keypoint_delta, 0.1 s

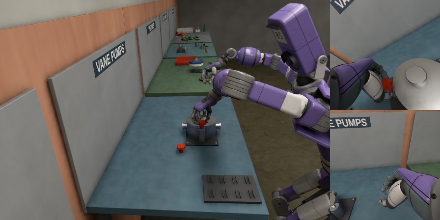R 235 505 1492, -28 82 -50, -88 0 48, 14, tips 15 32 124, 23 61 125, 7 61 125, -10 41 66. L 148 580 1104, 0 100 0, 99 0 11, 32, tips 17 -24 124, 24 -70 125, 6 -71 125, -10 -41 57. Base. Camera 698, -3 42 91, 100 6 0

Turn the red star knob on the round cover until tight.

R500500500496500502504500498t500500500i500500500m500501500r500500500 L499500500487500494515500506t503462484i497521494m499521492r500500499 B500500500
